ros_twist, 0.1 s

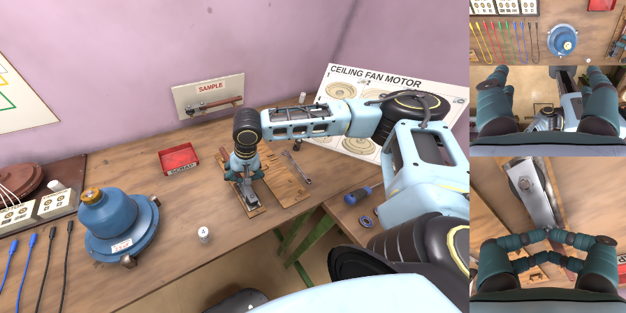R 426 -204 42, 8 -3 -100, 36 93 0, 3, tips 19 -10 108, 19 10 109, -19 5 107, -19 -5 107. L 412 241 459, 0 0 -100, 0 -100 0, 112, tips 19 66 131, 19 -66 131, -19 -66 131, -19 66 131. Base. Head -25 47. Camera 125 -34 516, 62 -29 -73, -42 -91 0

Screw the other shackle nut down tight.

right_twist: {linear: {x: -0.040, y: -0.027, z: 0.010}, angular: {x: -0.04, y: 0.06, z: -2.19}}
right_gripper: {position: 0.000}
right_thumb: {thumb_x: 0.000, thumb_y: 0.010, thumb_z: -0.010}
right_index: {index_x: 0.000, index_y: -0.010, index_z: -0.010}
right_middle: {middle_x: 0.000, middle_y: -0.011, middle_z: -0.010}
right_ring: {ring_x: 0.000, ring_y: 0.010, ring_z: -0.010}
left_twist: {linear: {x: 0.000, y: 0.000, z: 0.000}, angular: {x: 0.00, y: 0.00, z: 0.00}}
left_gripper: {position: 0.112}
left_thumb: {thumb_x: 0.000, thumb_y: 0.000, thumb_z: 0.000}
left_index: {index_x: 0.000, index_y: 0.000, index_z: 0.000}
left_middle: {middle_x: 0.000, middle_y: 0.000, middle_z: 0.000}
left_ring: {ring_x: 0.000, ring_y: 0.000, ring_z: 0.000}
cmd_vel: {linear: {x: 0.000, y: 0.000}, angular: {z: 0.00}}
head: {pan: 0.00, tilt: 0.00}
